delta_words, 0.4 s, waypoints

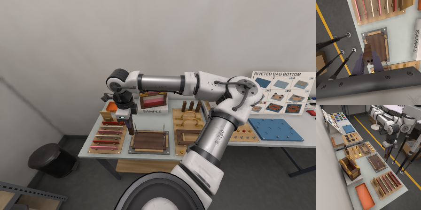R -132 421 310, -3 100 -2, 3 2 100, 22. Base. Camera 664, 0 70 72, 100 0 0

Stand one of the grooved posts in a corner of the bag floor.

R left 7 down 8 near 7 tipaway 0 close 21 B500500500
